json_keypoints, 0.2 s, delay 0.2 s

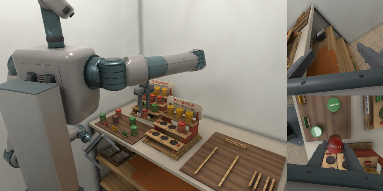R 514 -181 1059, 0 1 -100, 84 -54 0, 47. L 209 -79 869, -15 -89 -44, -78 38 -50, 128. Base. Camera -537 -611 1629, 85 35 -38, 37 -93 -2
{"right": {"points": [513.8, -181.2, 1179.3, 485.5, -162.3, 1059.4, 541.7, -198.7, 1059.1]}, "left": {"points": [227.3, 27.2, 921.8, 151.7, -50.8, 831.9, 266.6, -107.3, 906.1]}, "base": [0.0, 0.0, 0.000]}

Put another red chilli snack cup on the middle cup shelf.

{"right": {"points": [495.8, -269.9, 1196.4, 484.3, -240.2, 1076.6, 506.6, -298.1, 1076.2]}, "left": {"points": [227.3, 26.9, 921.6, 151.6, -51.2, 831.9, 266.7, -107.6, 906.0]}, "base": [0.1, 0.1, 0.000]}
